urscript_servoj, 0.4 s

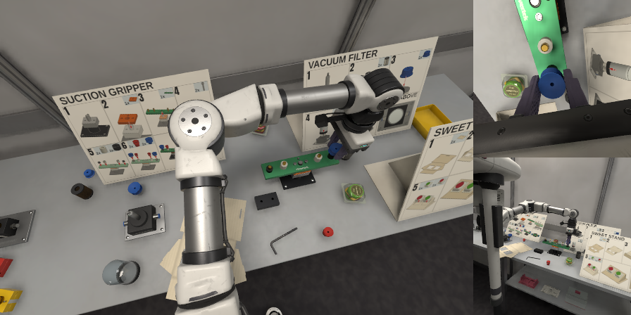R joints -1 104 91 94 76 88 -3, 611 -387 124, 0 1 -100, 100 1 0, 33. Torso joints 606. Base. Camera 354 -57 655, 49 -7 -87, -21 -98 -4
servoj([-0.0213, 1.8146, 1.5945, 1.6383, 1.3299, 1.5413, -0.0483])
rq_move(177)
set_torso([0.606])
set_base([0.000, 0.000, 0.0000])

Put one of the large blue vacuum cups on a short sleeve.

servoj([-0.0189, 1.8092, 1.5980, 1.6322, 1.3273, 1.5426, -0.0438])
rq_move(154)
